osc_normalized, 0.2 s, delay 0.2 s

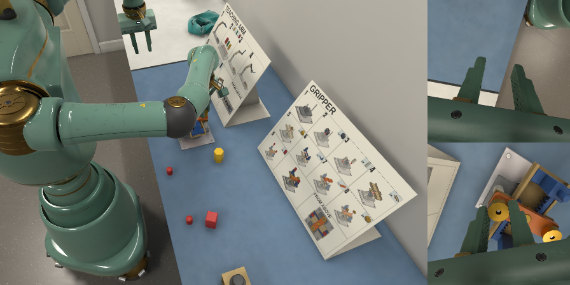R 524 -30 109, -1 0 -100, -74 -67 1, 25. L 373 174 259, 0 1 -100, -100 0 0, 33. Base. Camera 316 -756 847, 20 61 -77, 95 -31 0

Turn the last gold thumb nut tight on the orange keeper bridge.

[-0.001, -0.004, -0.001, -0.009, -0.010, -0.679, 0.64, 0.000, 0.000, 0.000, 0.000, 0.000, 0.000, 0.40, 0.000, 0.000, 0.000]
